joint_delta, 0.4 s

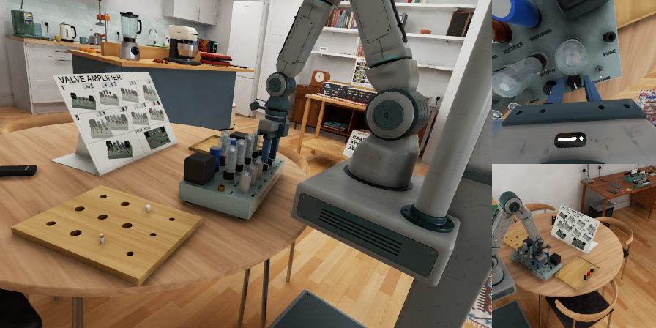R joints 5 24 5 139 -6 18 1, 388 0 821, 0 1 -100, 7 -100 -1, 37. Torso joints 484. Base. Camera -99 772 1128, 56 -75 -35, -77 -63 13

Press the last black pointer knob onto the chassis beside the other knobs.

R504402500468525629523500 B500500500
